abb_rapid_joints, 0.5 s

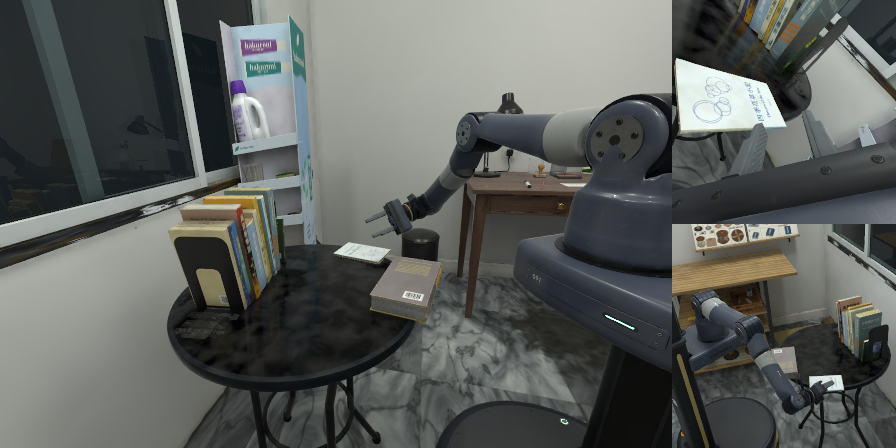R joints 94 94 35 -106 -85 -7, 233 -593 59, 96 5 -26, 25 -54 81, 43. Torso joints 501. Base. Camera 589 306 390, -24 -92 -31, -96 26 -4
MoveAbsJ [93.9,94.4,35.5,-106.0,-85.2,-7.1], vmax, fine, tool0;
g_MoveTo 43.5;
Set_torso [501.0];
Set_base [0.0,0.0,0.0];

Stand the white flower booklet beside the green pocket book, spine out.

MoveAbsJ [100.3,107.2,27.9,-102.2,-98.8,-40.6], vmax, fine, tool0;
Set_base [0.1,0.0,0.0];
